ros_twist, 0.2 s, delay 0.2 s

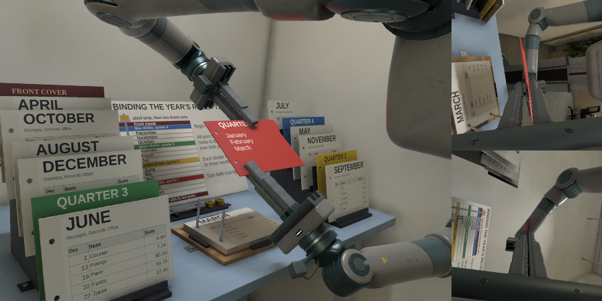R 395 108 188, 75 35 56, -57 -9 82, 1. L 511 30 259, -77 -29 -57, -57 -9 82, 14. Base. Camera -177 580 383, 80 -57 -21, -56 -82 10

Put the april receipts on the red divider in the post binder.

right_twist: {linear: {x: 0.000, y: 0.000, z: 0.000}, angular: {x: 0.00, y: 0.00, z: 0.00}}
right_gripper: {position: 0.000}
left_twist: {linear: {x: 0.106, y: 0.017, z: 0.080}, angular: {x: 0.00, y: 0.00, z: 0.00}}
left_gripper: {position: 0.014}
cmd_vel: {linear: {x: 0.000, y: 0.000}, angular: {z: 0.00}}
